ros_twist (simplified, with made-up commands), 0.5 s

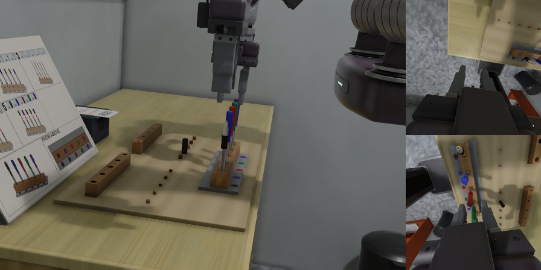R 367 -3 177, 1 0 -100, 100 2 1, 34. L 346 321 256, 0 0 -100, 1 -100 0, 34. Base. Camera 256 1071 369, 15 -96 -25, -98 -17 9

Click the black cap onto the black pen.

right_twist: {linear: {x: 0.146, y: -0.121, z: -0.019}, angular: {x: -0.01, y: 0.01, z: 0.04}}
right_gripper: {position: 0.034}
left_twist: {linear: {x: 0.000, y: 0.000, z: 0.000}, angular: {x: 0.00, y: 0.00, z: 0.00}}
left_gripper: {position: 0.034}
cmd_vel: {linear: {x: 0.000, y: 0.000}, angular: {z: 0.000}}
